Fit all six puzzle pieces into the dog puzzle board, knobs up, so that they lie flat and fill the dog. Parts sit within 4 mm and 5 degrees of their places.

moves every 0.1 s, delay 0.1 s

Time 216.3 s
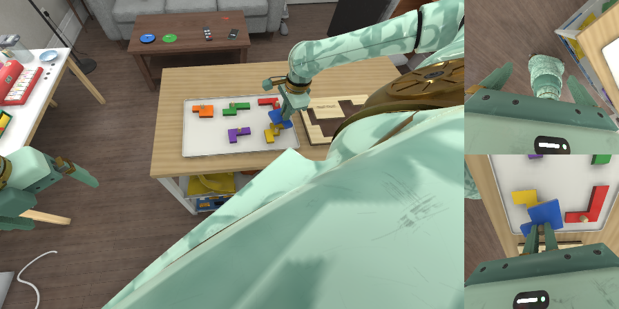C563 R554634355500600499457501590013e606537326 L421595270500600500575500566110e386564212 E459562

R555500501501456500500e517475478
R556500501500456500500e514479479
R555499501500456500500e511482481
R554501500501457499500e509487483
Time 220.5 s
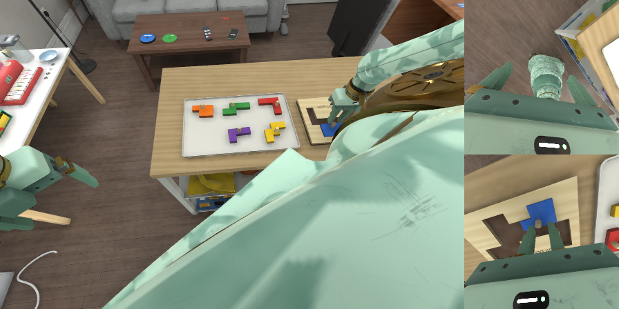C563 R592637354500600500400500496026e613526314 L421595270500600500575500566110e386563212 E459562

R445490496e496509509
R436495495e492518516
R433498495
R434502494
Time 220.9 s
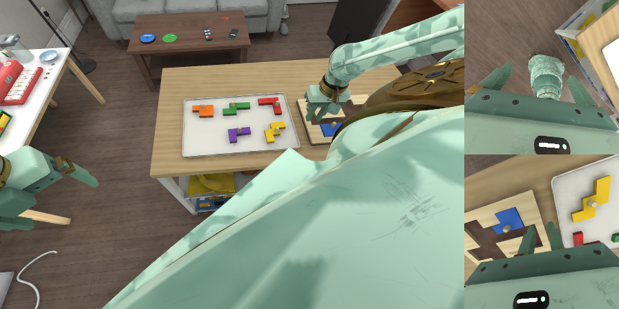C563 R568633352500600500400500496026e612529317 L421595270500600500575500566110e386563212 E459562

R439504495
R454506496
R469508497
R484508499
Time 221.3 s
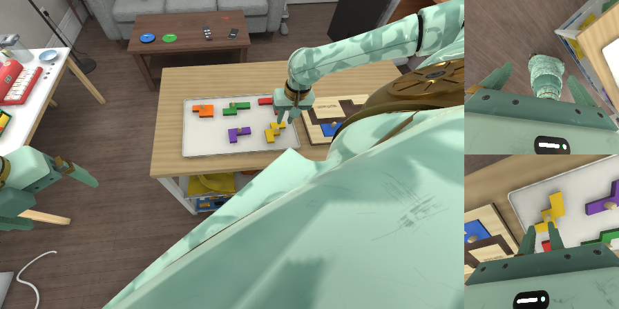C563 R544636350500600500400500496026e602543329 L421595270500600500575500566110e386563212 E459562

R495507499
R500505499
hold
R501501500
